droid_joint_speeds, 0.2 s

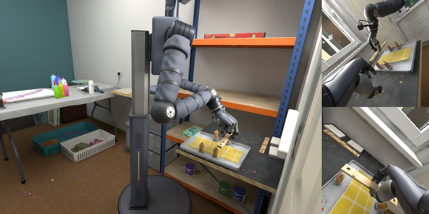R joints -18 29 -29 129 -23 -89 76, 334 -238 101, 3 -2 -100, 78 -62 4, 17, tips 16 30 124, 24 62 125, 7 62 125, -10 43 56, -22 41 51. L joints 13 34 -48 98 92 -46 -74, 367 14 90, 1 -44 -90, -4 90 -44, 21, tips 15 -22 124, 15 -72 125, 7 -43 74, -10 -40 66, -21 -39 60. Torso joints 832. Base. Camera -49 -1012 482, 6 95 -29, 100 -5 4

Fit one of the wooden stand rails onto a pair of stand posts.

[-0.24, -0.27, -0.50, 0.28, -0.69, -0.36, 0.17, 0.98, 0.000, 0.000, 0.000, 0.000, 0.000, 0.000, 0.000, 0.000, 0.000, 0.000, 0.000, 0.000, 0.000, 0.000, 0.000, 0.00, 0.01, 0.00, 0.02, 0.00, 0.00, 0.01, 0.79, 0.000, 0.000, 0.000, 0.000, 0.000, 0.000, 0.000, 0.000, 0.000, 0.000, 0.000, 0.000, 0.000, 0.000, 0.000, -0.002, 0.000, 0.000, 0.00]
